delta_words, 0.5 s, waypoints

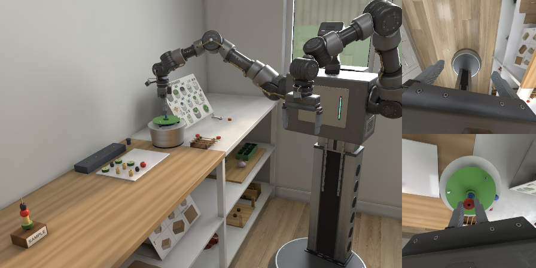R -218 538 1897, 0 100 0, 4 0 100, 24. L 337 443 1232, 0 100 0, -77 0 64, 110. Base. Camera 743, -1 34 94, 100 4 0

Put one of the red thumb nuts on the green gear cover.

R left 31 down 13 away 54 ccw 21 close 24 B500500500
